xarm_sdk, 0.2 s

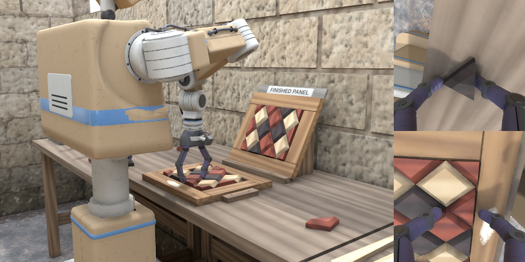R 275 -2 128, 0 0 -100, -100 -1 0, 53, tips 0 -34 146, 0 36 147. L 223 405 96, 6 -17 -98, 94 35 0, 43, tips 0 29 146, 0 -31 147. Base. Camera -424 -1027 487, 56 81 -17, 82 -57 -1
right.set_servo_cartesian([274.7, -2.3, 127.8, -179.9, 0.0, -89.5])
right.set_gripper_position(357)
right.move_thumb(0.0, -34.0, 145.6)
right.move_index(0.0, 35.6, 146.8)
left.set_servo_cartesian([223.4, 404.9, 96.5, 180.0, 10.2, 110.3])
left.set_gripper_position(289)
left.move_thumb(0.0, 28.8, 146.4)
left.move_index(0.0, -30.7, 146.6)
base.move(0.0, 0.0, 0.0)

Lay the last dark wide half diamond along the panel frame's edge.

right.set_servo_cartesian([275.5, -2.3, 127.9, -179.9, 0.0, -89.6])
right.set_gripper_position(396)
right.move_thumb(0.0, -40.2, 145.7)
right.move_index(0.0, 35.3, 146.8)
left.set_servo_cartesian([224.1, 404.8, 97.3, 179.9, 10.2, 110.3])
left.set_gripper_position(187)
left.move_thumb(0.0, 25.8, 146.1)
left.move_index(0.0, -27.2, 146.7)
base.move(0.1, -0.1, 0.0)
